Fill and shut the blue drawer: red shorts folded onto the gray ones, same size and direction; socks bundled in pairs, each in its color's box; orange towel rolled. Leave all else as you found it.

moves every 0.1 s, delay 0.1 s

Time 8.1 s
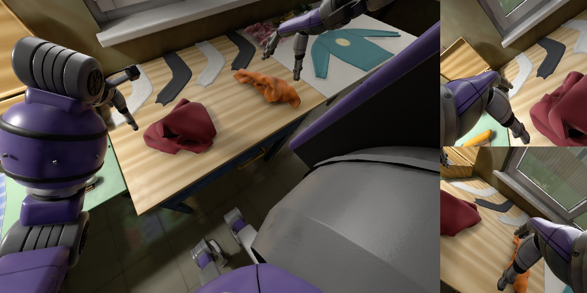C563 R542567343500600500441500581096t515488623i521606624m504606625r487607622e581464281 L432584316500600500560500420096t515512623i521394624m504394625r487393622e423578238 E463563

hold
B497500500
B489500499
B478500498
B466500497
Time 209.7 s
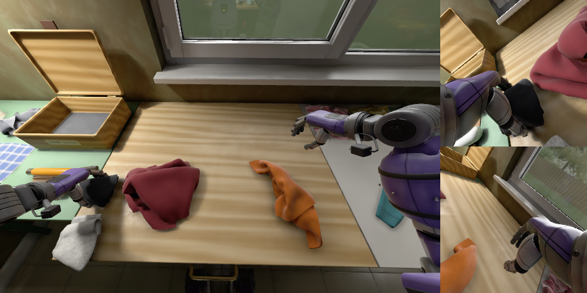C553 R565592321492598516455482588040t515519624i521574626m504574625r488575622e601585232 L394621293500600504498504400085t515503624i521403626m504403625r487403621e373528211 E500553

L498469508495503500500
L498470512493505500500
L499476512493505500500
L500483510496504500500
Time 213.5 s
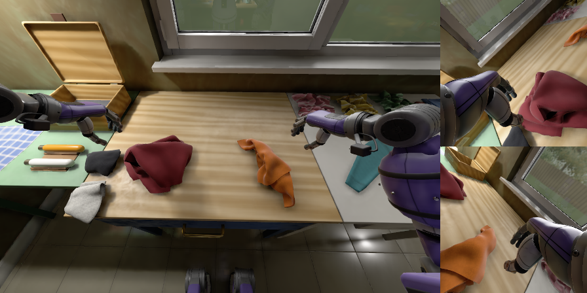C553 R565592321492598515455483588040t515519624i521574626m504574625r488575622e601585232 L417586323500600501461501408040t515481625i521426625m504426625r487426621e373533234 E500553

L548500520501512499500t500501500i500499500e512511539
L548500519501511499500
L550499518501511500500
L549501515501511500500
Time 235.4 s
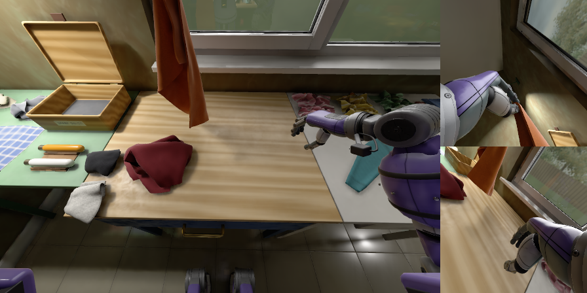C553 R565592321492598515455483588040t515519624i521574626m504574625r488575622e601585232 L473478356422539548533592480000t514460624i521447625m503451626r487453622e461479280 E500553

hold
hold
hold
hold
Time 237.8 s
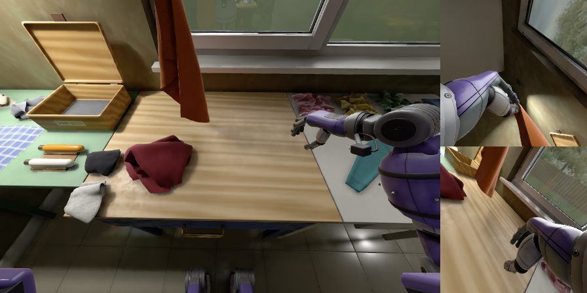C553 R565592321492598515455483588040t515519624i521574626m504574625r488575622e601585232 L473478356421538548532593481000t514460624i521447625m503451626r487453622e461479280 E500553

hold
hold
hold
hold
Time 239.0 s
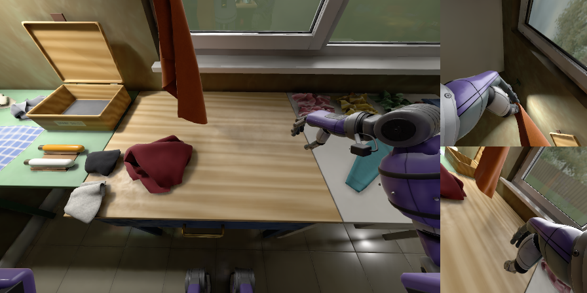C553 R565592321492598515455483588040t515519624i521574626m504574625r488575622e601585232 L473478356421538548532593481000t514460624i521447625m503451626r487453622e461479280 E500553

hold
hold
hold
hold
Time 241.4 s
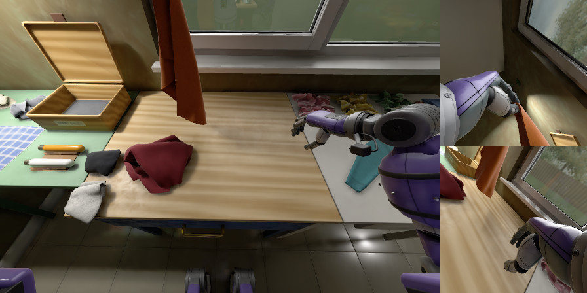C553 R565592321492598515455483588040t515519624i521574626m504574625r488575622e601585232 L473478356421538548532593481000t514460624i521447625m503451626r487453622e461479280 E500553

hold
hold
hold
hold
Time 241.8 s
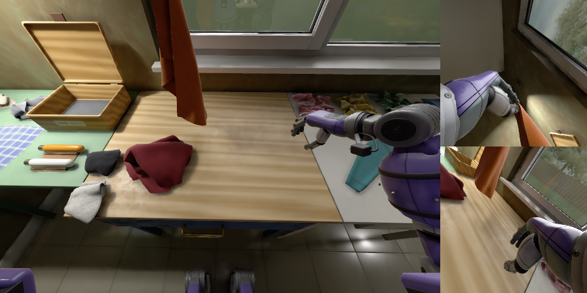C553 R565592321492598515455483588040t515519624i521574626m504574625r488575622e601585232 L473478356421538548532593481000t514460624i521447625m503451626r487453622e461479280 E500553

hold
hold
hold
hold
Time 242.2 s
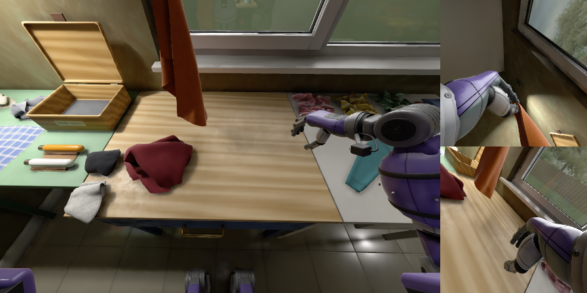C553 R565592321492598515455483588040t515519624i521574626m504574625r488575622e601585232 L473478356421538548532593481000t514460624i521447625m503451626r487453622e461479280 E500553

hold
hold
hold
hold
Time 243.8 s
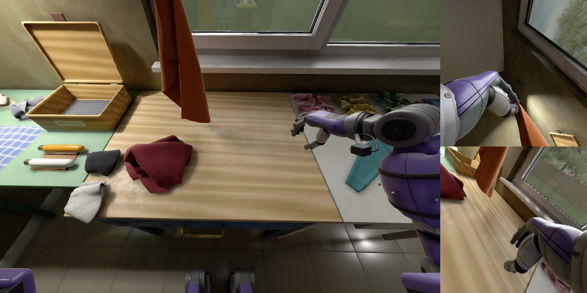C553 R565592321492598515455483588040t515519624i521574626m504574625r488575622e601585232 L473478356421538548532593481000t514460624i521447625m503451626r487453622e461479280 E500553

hold
hold
hold
hold
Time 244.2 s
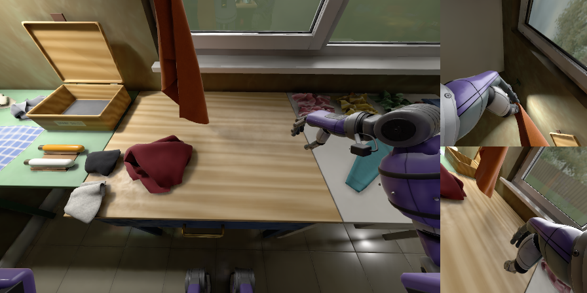C553 R565592321492598515455483588040t515519624i521574626m504574625r488575622e601585232 L473478356421538548532593481000t514460624i521447625m503451626r487453622e461479280 E500553

hold
hold
hold
hold
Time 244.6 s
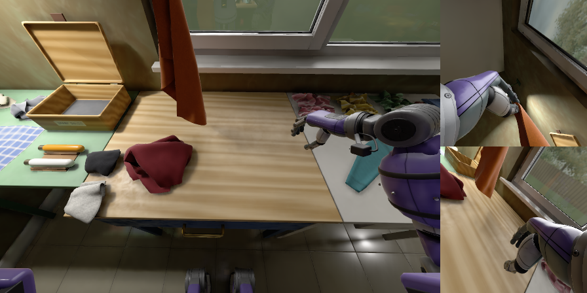C553 R565592321492598515455483588040t515519624i521574626m504574625r488575622e601585232 L473478356421538548532593481000t514460624i521447625m503451626r487453622e461479280 E500553

hold
hold
hold
hold
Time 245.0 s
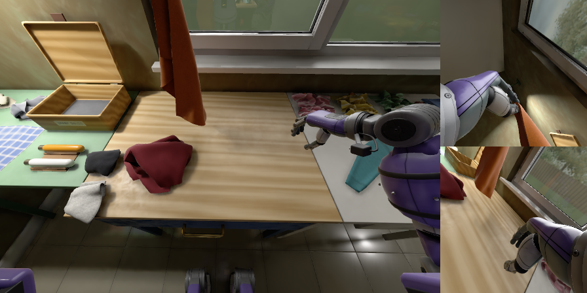C553 R565592321492598515455483588040t515519624i521574626m504574625r488575622e601585232 L473478356421538548532593481000t514460624i521447625m503451626r487453622e461479280 E500553

hold
hold
hold
hold
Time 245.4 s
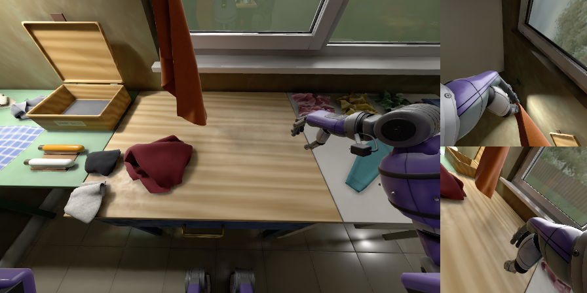C553 R565592321492598515455483588040t515519624i521574626m504574625r488575622e601585232 L473478356421538548532593481000t514460624i521447625m503451626r487453622e461479280 E500553

hold
hold
hold
hold
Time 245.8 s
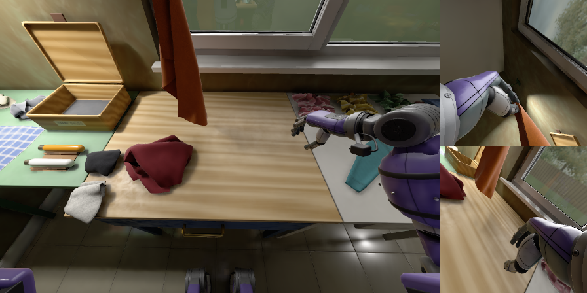C553 R565592321492598515455483588040t515519624i521574626m504574625r488575622e601585232 L473478356421538548532593481000t514460624i521447625m503451626r487453622e461479280 E500553

hold
hold
hold
hold
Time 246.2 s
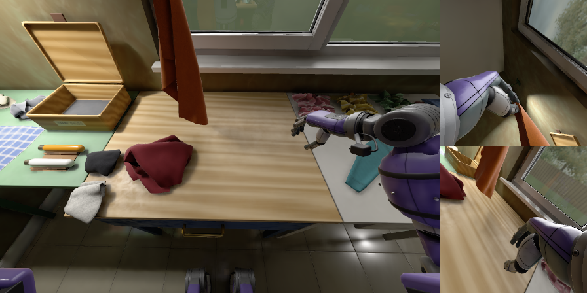C553 R565592321492598515455483588040t515519624i521574626m504574625r488575622e601585232 L473478356421538548532593481000t514460624i521447625m503451626r487453622e461479280 E500553

hold
hold
hold
hold
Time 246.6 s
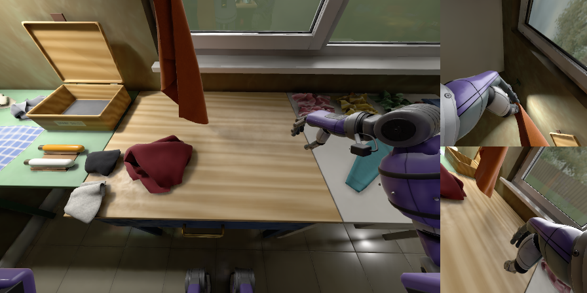C553 R565592321492598515455483588040t515519624i521574626m504574625r488575622e601585232 L473478356421538548532593481000t514460624i521447625m503451626r487453622e461479280 E500553

hold
hold
hold
hold
R493498501501500497500t500503500i500497500m500498500r500497500 L502500501500502500500
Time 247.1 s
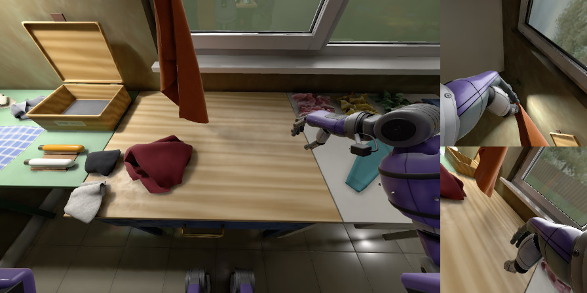C553 R565592321492598515455483588040t515519624i521574626m504574625r488575622e601585232 L473478356421538548532593481000t514460624i521447625m503451626r487453622e461479280 E500553

R485496503503499494500t500505499 L504500502500503500500e496502502
R478495504504499491500t500502500i500498500r500498500 L505500502500504500500e496504505
R475494505504499490500 L506501503500504500500e496503503
R474493505505499489500 L508501503500505500500
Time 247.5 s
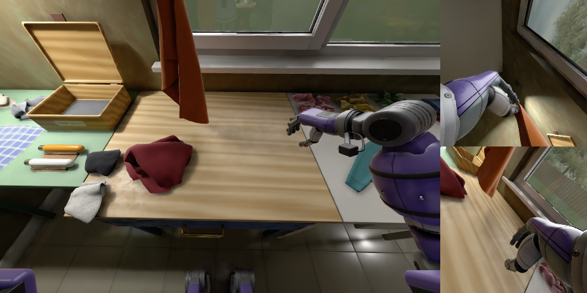C553 R560591323500598519453483587034t515522624i521572626m504572625r488572622e600585236 L475478357423538551531593479000t514460624i521447625m503451626r487453622e460480281 E500553

R474492505505499489500 L509501503500505500500
R475493504505499489500 L509501502500505500500
R475493504505499489500 L509501502500506500500
R476493504505499489500 L508501502500506500500
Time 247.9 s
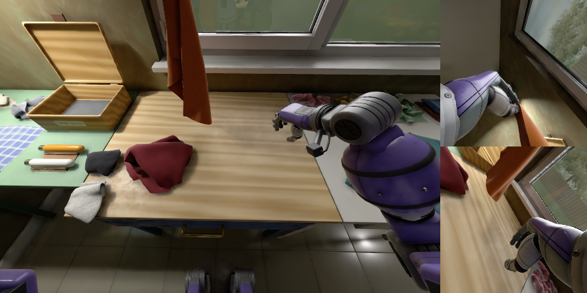C553 R549588325516595526449486585035t515522624i521572626m504572625r488572622e595586246 L478478359427538557530593477000t514460624i521447625m503451626r487453622e460480281 E500553

R477493503505499489500 L508501502500505500500
R477493503505499489500 L508501503500505500500
R478494502504499489500 L509501503500505500500
R478494502504499489500 L509500502500505500500
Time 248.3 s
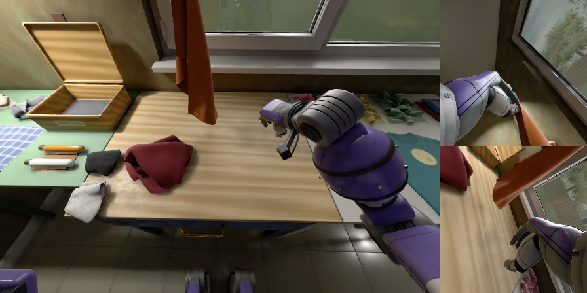C553 R539585327532589533446488583035t515522624i521572626m504572625r488572622e588586256 L482479360432538563528593474000t514460624i521447625m503451626r487453622e459480281 E500553

R479493502505499489500 L509501502500505500500
R480493501505499489500 L509501502500505500500
R481493500505498489500 L510501502500505500500
R481493500505498489500 L510501502500504500500
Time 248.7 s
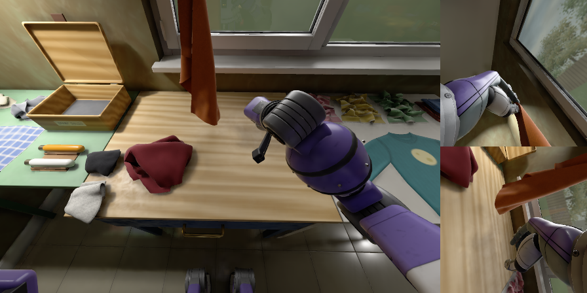C553 R531582328546580539443492582035t515522624i521572626m504572625r488572622e579585265 L486479361437538567526593472000t514460624i521447625m503451626r487453622e459480282 E500553

R481493500505499488500 L510501502500504500500
R481494500505499489500 L510501502500505500500e499504503
R482494500505499489500 L510502502501505500500e498506505
R483494500504499489500 L509502502501504500500e498506504
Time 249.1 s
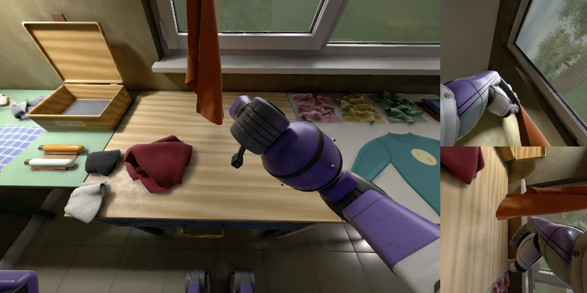C553 R523578328558568546440496580035t515522624i521572626m504572625r488572622e571583272 L491480362441538572524593471000t514460624i521447625m503451626r487453622e460481282 E500553

R483494500504499489500 L510501502500504500500e500506504
R483494500505499489500 L511501502500505500500e500506504
R485494500505499489500 L510502501500505500500e500505504
R485494500505499489500 L510502501500504500500e500505504
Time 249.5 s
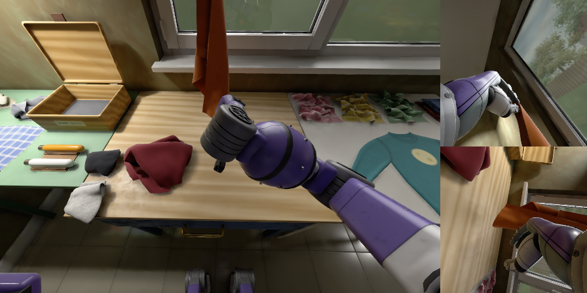C553 R516575328567553551439501579035t515522624i521572626m504572625r488572622e563581278 L496480363446538575522593470000t514460624i521447625m503451626r487453622e460484284 E500553

R486494500505499489500 L510501501500504500500e502506505
R487494500505499489500 L511502501500505500500e501506504
R487495500504499489500e485498505 L511502501500505500500e501506504
R487493501504499489500e484500502 L511501500500504500500e501506504
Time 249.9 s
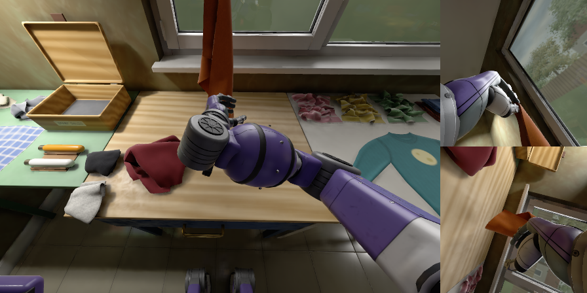C553 R510572329575537555439505579035t515522624i521572626m504572625r488572622e557577282 L500481363451538579520593468000t514460624i521447625m503451626r487453622e460486286 E500553

R488494501505499489500e486500501 L511502500500504500500e502506504
R489494501505499489500e489498502 L511502501501504500500e502506504
R490494501505499489500e490497503 L511502501501504500500e502506504
R490494502505499489500e491496503 L511502500500504500500e502506503
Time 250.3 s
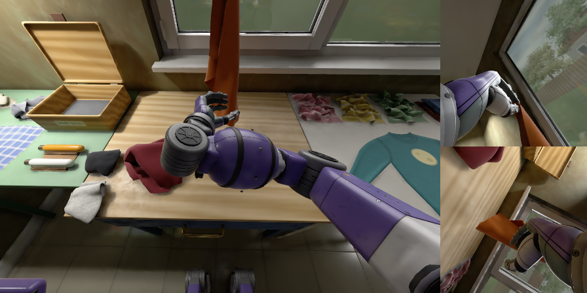C553 R505568329579520558439510579035t515522624i521572626m504572625r488572622e551577283 L506482364456537582518593467000t514460624i521447625m503451626r487453622e461489288 E500553

R490494502505499488500e491499501 L511502500500504500500e502507503
R491493501504499489500e491503498 L511502500500504500500e502507504
R491494501504499489500e491506496 L512503501500505500500e503507503
R491493502505499488500e492506496 L512502500500505500500e503507503
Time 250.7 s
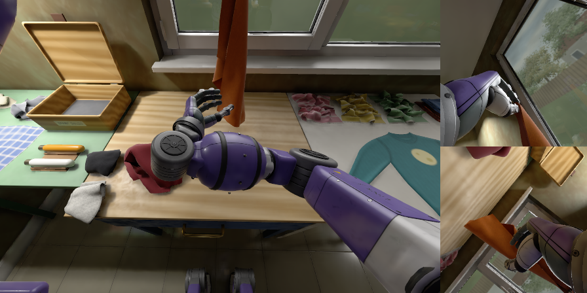C553 R501565330580502560440515579035t515522624i521572626m504572625r488572622e547577283 L511483364461538584516593466000t514460624i521447625m503451626r487453622e462492289 E500553

R492494502505498489500e494506495 L512502500500504500500e504508503
R492493502505498489500e495506495 L512502500500504500500e504508503
R493493502505499489500e495506495 L513503500500504500500e504507503
R494493502505499489500e496506494 L512503500500504500500
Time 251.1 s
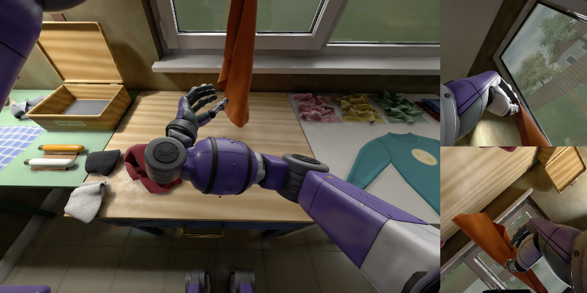C553 R497561331577484561442520579035t515522624i521572626m504572625r488572622e543579281 L516484364467538586514593465000t514460624i521447625m503451626r487453622e464495290 E500553

R495494502505499489500e498506494 L511502501501504500500
R496495502504499491500e499505496 L509502501501503500500
R497496501503499493500e499504497 L507502500500503500500
L504501500
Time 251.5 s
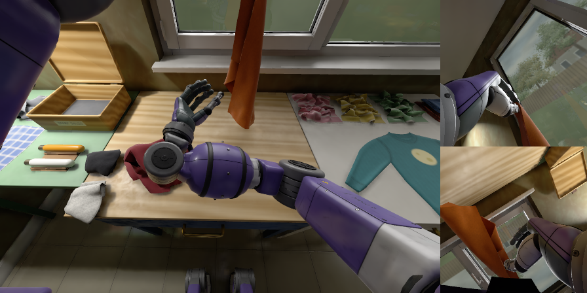C553 R495558332573468560444523580035t515522624i521572626m504572625r488572622e542582279 L521485364471537588512593465000t514460624i521447625m503451626r487453622e465497291 E500553

R499500500
hold
hold
hold
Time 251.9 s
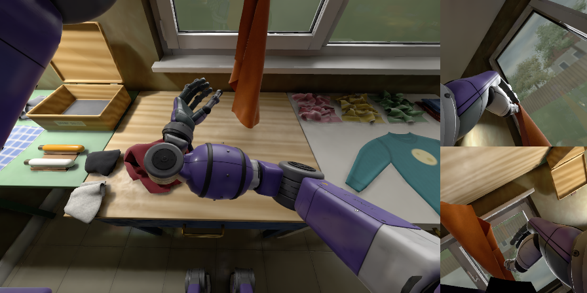C553 R494557332572466560445524580035t515522624i521572626m504572625r488572622e542582279 L522485364473537589511593464000t514460624i521447625m503451626r487453622e466497291 E500553

hold
hold
R501500501
hold
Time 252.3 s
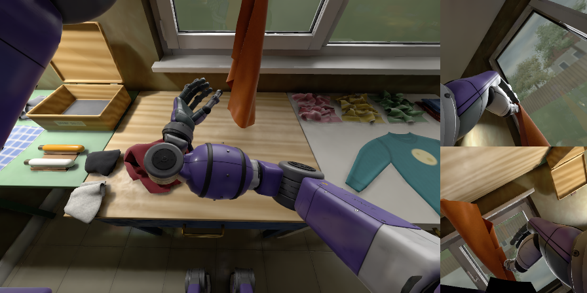C553 R494557332572466560444524580035t515522624i521572626m504572625r488572622e542582279 L522485364473537589511593464000t514460624i521447625m503451626r487453622e466497291 E500553

hold
hold
hold
hold
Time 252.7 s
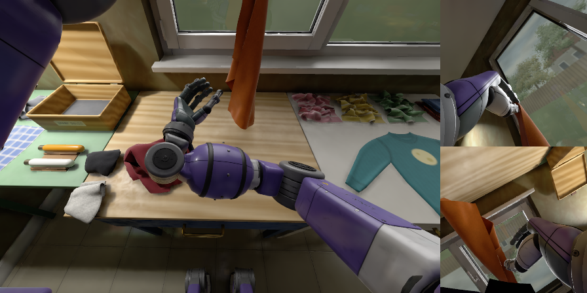C553 R494557332572466560444524580035t515522624i521572626m504572625r488572622e542582279 L522485364473537589511593464000t514460624i521447625m503451626r487453622e466497291 E500553

hold
hold
hold
hold
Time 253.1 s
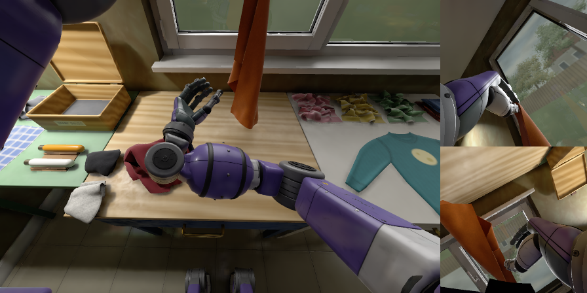C553 R494557332572466560444524580035t515522624i521572626m504572625r488572622e542582279 L522485364473537589511593464000t514460624i521447625m503451626r487453622e466497291 E500553

hold
hold
hold
hold
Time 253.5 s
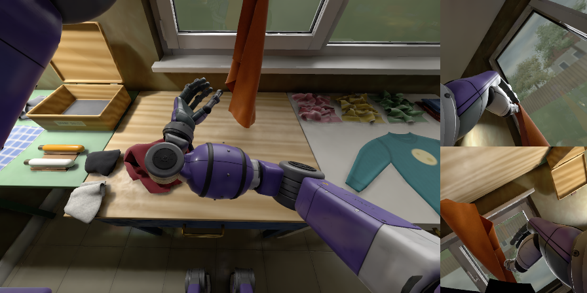C553 R494557332572466560444524580035t515522624i521572626m504572625r488572622e542582279 L522485364473537589511593464000t514460624i521447625m503451626r487453622e466497291 E500553

hold
hold
hold
hold
